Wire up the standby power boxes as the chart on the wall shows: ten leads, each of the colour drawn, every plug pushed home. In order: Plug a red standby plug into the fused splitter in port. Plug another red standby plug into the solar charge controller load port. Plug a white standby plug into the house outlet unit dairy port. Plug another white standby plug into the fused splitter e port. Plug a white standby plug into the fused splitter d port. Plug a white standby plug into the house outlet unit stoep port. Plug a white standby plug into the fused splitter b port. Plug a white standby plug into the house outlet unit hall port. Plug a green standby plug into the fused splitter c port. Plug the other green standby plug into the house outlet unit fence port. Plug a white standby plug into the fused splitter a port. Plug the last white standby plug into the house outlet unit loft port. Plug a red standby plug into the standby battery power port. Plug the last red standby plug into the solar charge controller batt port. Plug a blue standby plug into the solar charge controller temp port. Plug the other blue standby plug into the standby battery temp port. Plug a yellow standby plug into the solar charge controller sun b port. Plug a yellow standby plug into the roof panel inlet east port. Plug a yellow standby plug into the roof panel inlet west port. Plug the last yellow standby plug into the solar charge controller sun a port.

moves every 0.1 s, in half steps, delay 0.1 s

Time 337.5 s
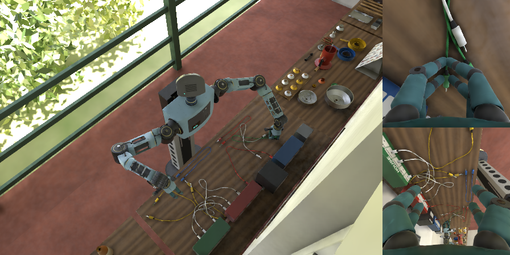C558 R456860381522596516442500582088t519448631i519552631m481552632r481448632e386824419 L630940504495600500493500600000t518505632i519495633m481490630r481511630e593846557

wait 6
L498486501
L497466502
L494432502500504500500
L485402503500510500500
L468376507500530500500
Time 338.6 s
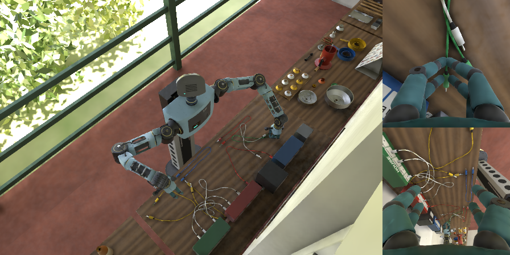C558 R457860381522596516442500582088t519448631i519552631m481552632r481448632e386824419 L630935504495600500493500600000t518505632i519495633m481490631r481511631e592844559

L453356510499552498500
L443348512501570497500
L437346514499578496500
L436352512498580494500
L438358512496576491500
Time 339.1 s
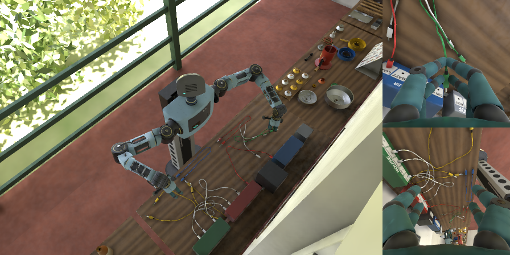C558 R456860381522596516442500582088t519448631i519552631m481552632r481448632e386824419 L622908506498600500527501596000t518505632i519495633m481490631r481511631e587836572

L442366510490570485500
L447370511487558480500
L456374506483540478500
L462374501483524478500
L471374493478512474500t500487492i500523487m500518491r500481491
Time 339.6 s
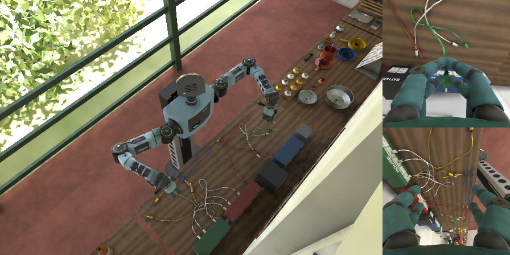C558 R456860381522596516442500582088t519448631i519552631m481552632r481448632e386824419 L611880507509599492566501575000t518505632i519495633m481490631r481511631e579831583

L478374488474504472500t500494497i500512494m500508497r500491497e475502524
Re498500501 L481374486470502470500t500497498i500508496m500504499r500495499e476506521
L481374486467500469500i500507496e482508519
L482374488466500467500t500496498r500494498
L481376486466500467500t500496498i500507496m500505498
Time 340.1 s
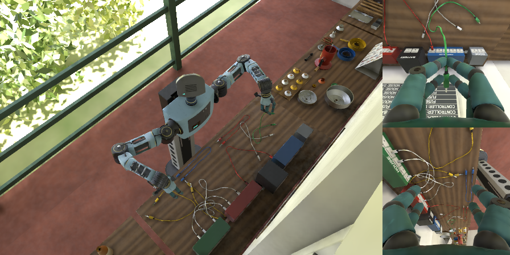C558 R456860381522596516442500582088t519448631i519552631m481552632r481448632e386824419 L607854504528592474570500571000t518506632i519495632m481489631r481512632e574831588

L481376486468502466500t500497498
L482376488468500466500i500507497
L481376489469500468500i500506497
L479376490467500469500
L476376492468502471500
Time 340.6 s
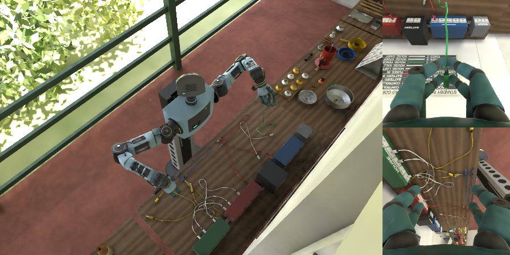C558 R456860381522596516442500582088t519448631i519552631m481552632r481448632e386823419 L604832502546577456570499572000t518507631i519495632m481488631r481512632e572831589

L476374492468502471500t500497498
L474374493470502470500
L471376493470500470500i500505497
L468376492470500470500t500498499
L466376492471500471500
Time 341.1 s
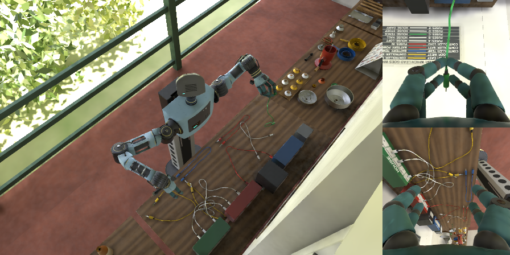C558 R456860381522596516442500582088t519448631i519552631m481552632r481448632e386823419 L599803499560553441570500571000t518507630i519495631m481488631r481512632e576827585

L460378491471500471500
L456380491470500470500e525458462
L453380491468500466500e519456463
L453380491465500466500
L451380492464500464500
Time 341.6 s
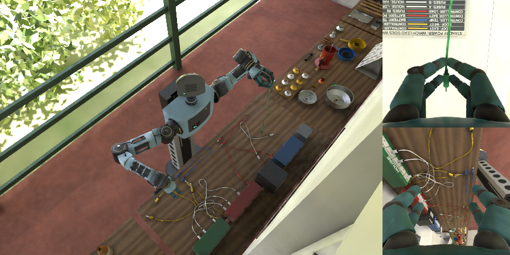C558 R456860381522596516442500582088t519448631i519552631m481552632r481448632e386823419 L592779497569527433570500572000t518507630i519495631m481488631r481512632e582820577

L454382492463502462500i500504498
L457392493467502465500
L461404492470502470500t500494498i500509496m500509496r500490496
L471424496477500477500t500487494i500520489m500519491r500480490
L476444497484500484500t500482490i500528482m500527485r500472484
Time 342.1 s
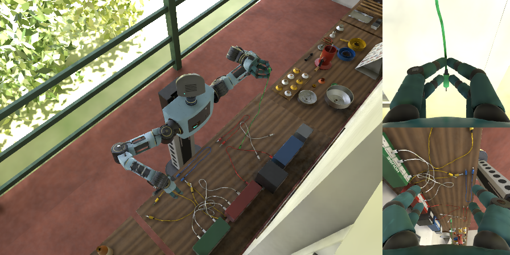C558 R456860381522596516442500582088t519448631i519552631m481552632r481448632e386824419 L584757495571497430570500571000t518507630i519494631m481489631r481512632e585812570

L486466500t500482490m500526485
Lt500482491i500528483
hold
Lt500482491
Li500529482
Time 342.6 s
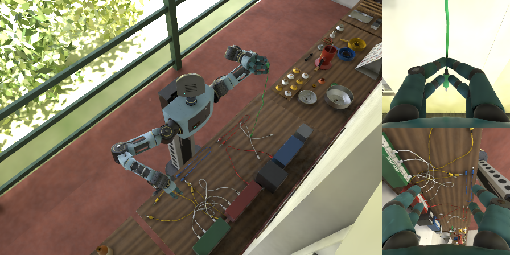C558 R456860381522596516442500582088t519448631i519552631m481552632r481448632e386824419 L580748494571485431570500571000t518505630i519495631m481490631r481511631e585808566

Lt500481491
hold
Lt500481490i500530482
Li500530481
hold
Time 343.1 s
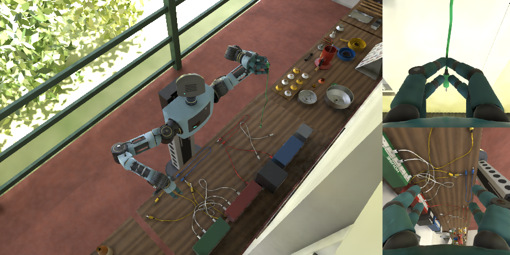C558 R456860381522596516442500582088t519448631i519552631m481552632r481448632e386824419 L580748494570485431570500571000t518505631i519495632m481490631r481511631e586808567

hold
hold
hold
hold
hold
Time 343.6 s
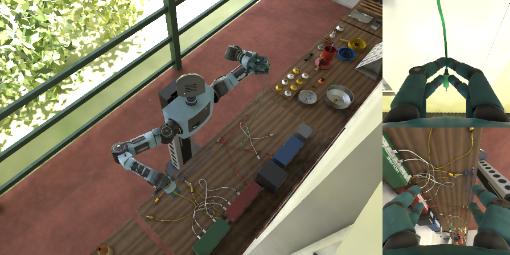C558 R456860381522596516442500582088t519448631i519552631m481552632r481448632e386824419 L581748494570485431570500571000t518505631i519495632m481490631r481511631e586808567

hold
hold
hold
hold
hold
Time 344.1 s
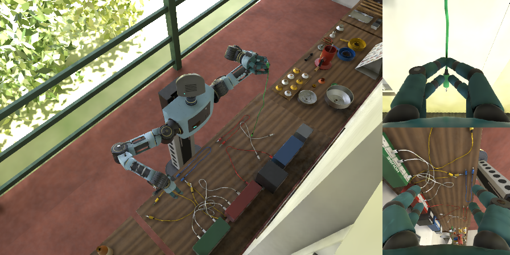C558 R456860381522596516442500582088t519448631i519552631m481552632r481448632e386824419 L581748494570485431570500571000t518505631i519495632m481490631r481511631e586808567

hold
hold
hold
hold
hold
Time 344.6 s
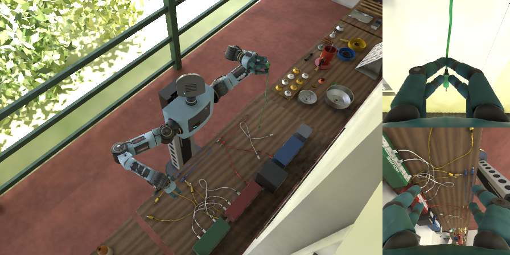C558 R456860381522596516442500582088t519448631i519552631m481552632r481448632e386824419 L581748494570485431570500571000t518505631i519495632m481490631r481511631e586808567

hold
hold
hold
hold
hold
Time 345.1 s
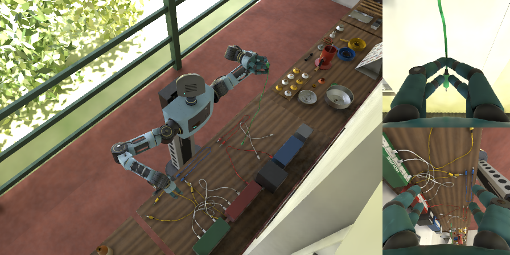C558 R456860381522596516442500582088t519448631i519552631m481552632r481448632e386824419 L580748494570485431570500571000t518505631i519495632m481490631r481511631e586808567

hold
hold
hold
B498494500
B496483500
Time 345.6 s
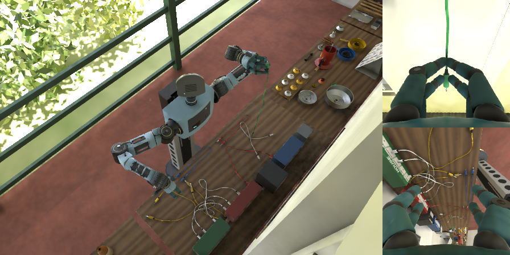C558 R456860381522596516442500582088t519448631i519552631m481552632r481448632e386824419 L581748494570485431570500571000t518505631i519495632m481490631r481511631e586808567

B493471500
B489460500
B487451500
B486445500
B485443500
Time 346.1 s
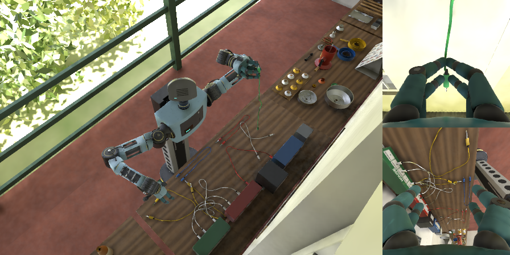C558 R444859374521596516442500582088t519448631i519552631m481552632r481448632e371823410 L569748487570485431570500571000t518505631i519495632m481490631r481511631e570808557

B485444500
B486448500
B488455500
B490464500
B493475500
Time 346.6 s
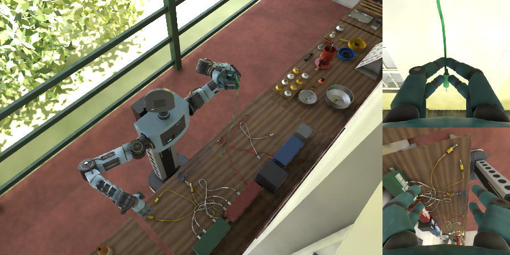C558 R415860356522596516442500582088t519448631i519552631m481552632r481448632e346824395 L539748469570485431570499571000t518505631i519495632m481490631r481511631e545808542

B497488500
hold
hold
hold
L493498497
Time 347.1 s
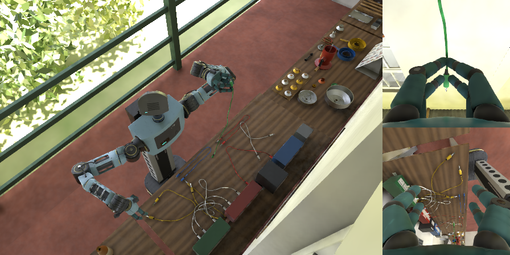C558 R410859354522596516442500581088t519448631i519552631m481552632r481448632e340824391 L534748467571485431570500571000t518505631i519495632m481490631r481511631e539809539

hold
hold
hold
hold
hold
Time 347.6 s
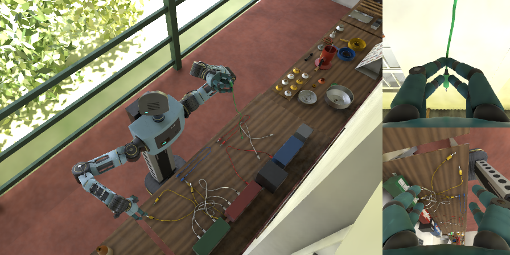C558 R409860353522596516442500582088t519448631i519552631m481552632r481448632e340824391 L533748466570485431570500571000t518505631i519495632m481490631r481511631e539808539

hold
hold
hold
hold
hold
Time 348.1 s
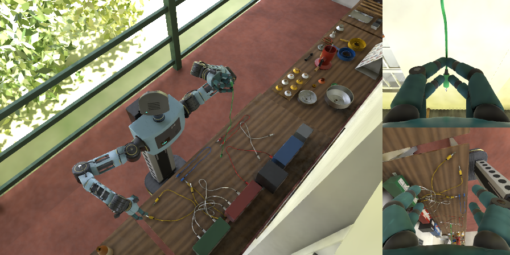C558 R410860353522596516442500582088t519448631i519552631m481552632r481448632e340824391 L534748466570485431570500571000t518505631i519495632m481490631r481511631e539808539

hold
hold
hold
hold
hold
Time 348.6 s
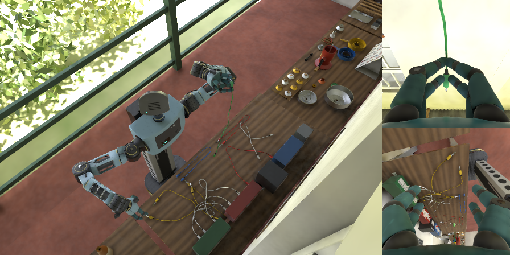C558 R410860353522596516442500582088t519448631i519552631m481552632r481448632e340824391 L534748466570485431570500571000t518505631i519495632m481490631r481511631e539808539

hold
L499512496502500503500
L501526487507500507500
L502550477514500514500
L504572471523500523500
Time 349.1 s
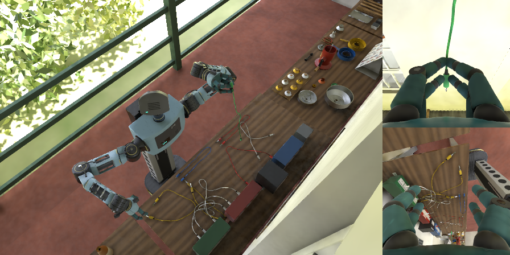C558 R410860353522596516442500582088t519448631i519552631m481552632r481448632e340824391 L534749466571486431570500571000t518505631i519495632m481490631r481511631e539808538

L502598467532500534500
L502618467542500544500
L499632469547500548500
L498636468548500550500e509496474
L494632456545498545500e513496469
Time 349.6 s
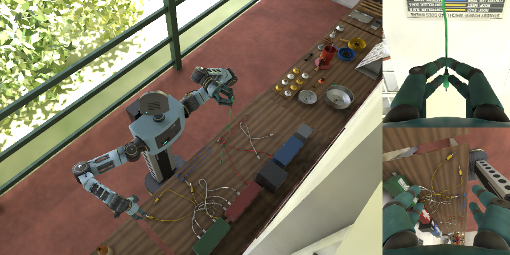C558 R410860353522596516442500582088t519448631i519552631m481552632r481448632e340824391 L535770458570519431570500571000t518505631i519495632m481490631r481511631e541808535

L494626441540498541500
L491622426536500536500
L490618417533500535500
L490616413531500532500
L489618416528500532500
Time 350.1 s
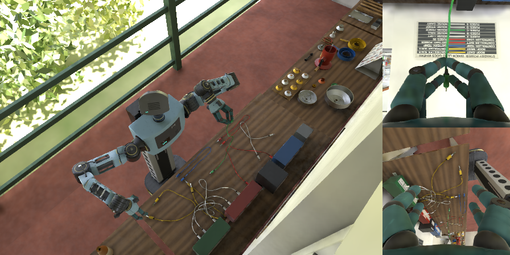C558 R410860353522596516442500582088t519448631i519552631m481552632r481448632e340824391 L533797446560556442570500572000t518505631i519495632m481490631r481511631e544807525

L485622424528500532500
L481626433528500532500e513520433
L478630442531502532500t500487493i500522487m500517491r500481490e511524437
L478634450532502534500t500494497i500512494m500508497r500491496
L476634453533502535500t500498498i500507496m500504498r500495498
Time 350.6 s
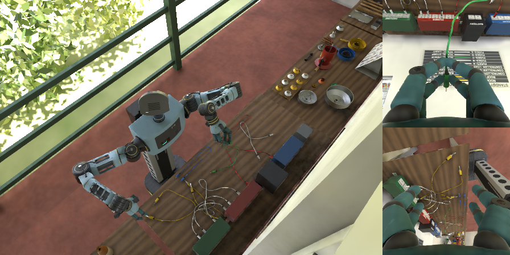C558 R410860353522596516442500582088t519448631i519552631m481552632r481448632e340824391 L530823430545578457569500572000t518505631i519495632m481490631r481511631e547810510

L476636453535500537500
L477636455536500539500i500506497
L482638455536500539500t500497498i500506497m500505498
L492638452535500537500e497556435
L504638452533500535500e493554440
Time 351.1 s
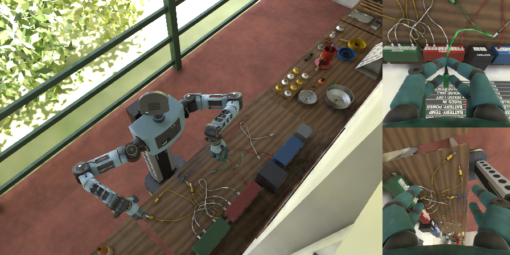C558 R410860353522596516442500582088t519448631i519552631m481552632r481448632e340824391 L525851420522595480569500572000t518507631i519495632m481488631r481512631e548820496

L518638452530500533500i500505497
L530636451526500528500t500497499
L537634451522500526500
L540636452520500523500
L538638455514500517500i500505498
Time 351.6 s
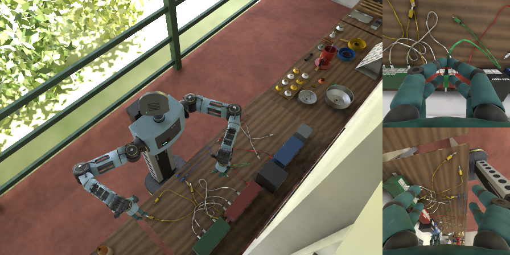C558 R410860353522596516442500582088t519448631i519552631m481552632r481448632e340824391 L528879410499600502569499572000t518507630i519495631m481488631r481512631e546831483

L534638460t500498499
L528640467502500503500e467558455
L524640472e465554459
L522636476
L522626476
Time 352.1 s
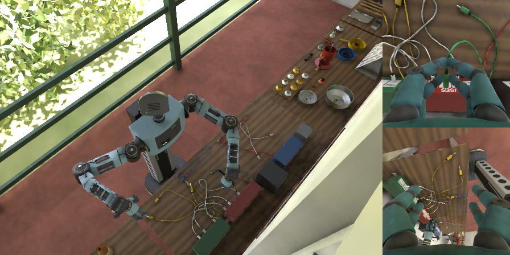C558 R410860353522596516442500582088t519448631i519552631m481552632r481448632e339824391 L534908402490599510569500572000t518507630i519495631m481488631r481512631e539844472

L524606474i500504498
L525582473
L524556479
L520534484
L515516490
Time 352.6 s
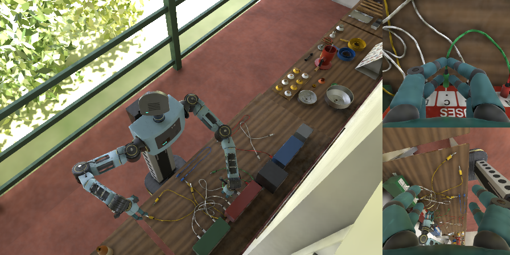C558 R410860353522596516442500582088t519448631i519552631m481552632r481448632e339823391 L538929396490599510569500572000t518507630i519495631m481488631r481512631e529853463

hold
hold
hold
Lt500498499
hold
hold
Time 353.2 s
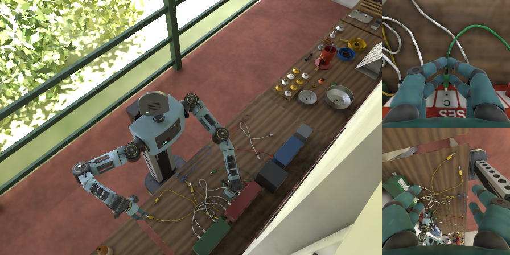C558 R410860353522596516442500582088t519448631i519552631m481552632r481448632e339823391 L540931394491599509569500572000t518507630i519495631m481488631r481512631e526854461

hold
L501498504
hold
hold
Lt500499499
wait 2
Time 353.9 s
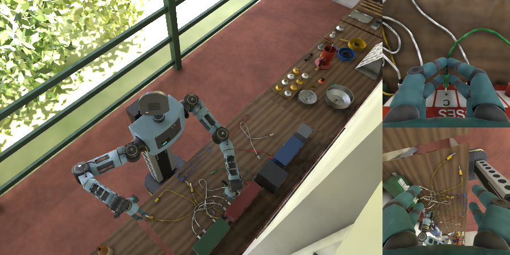C558 R410860353522596516442500582088t519448631i519552631m481552632r481448632e339823391 L540931395491599509569500572000t518508630i519495631m481488631r481512631e526854461

hold
Li500503498
hold
L501498504
L504496502
L507496500
L506496498
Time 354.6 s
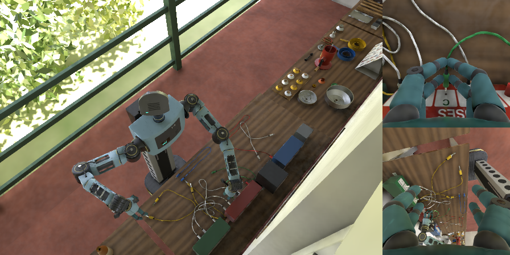C558 R410860353522596516442500582088t519448631i519552631m481552632r481448632e339823391 L540931395491599509569500572000t518508630i519495630m481488631r481512631e526854461

L508498497
L506498498
L506498498
L508498497i500504499
hold
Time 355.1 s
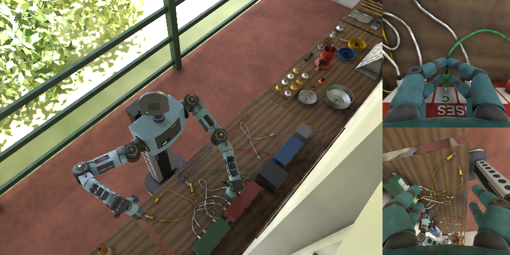C558 R410860353522596516442500582088t519448631i519552631m481552632r481448632e339823391 L542931393491599509569500572000t518508630i519495630m481488631r481512631e524854459

L502498499
Lt500498499
hold
hold
hold
L504500499
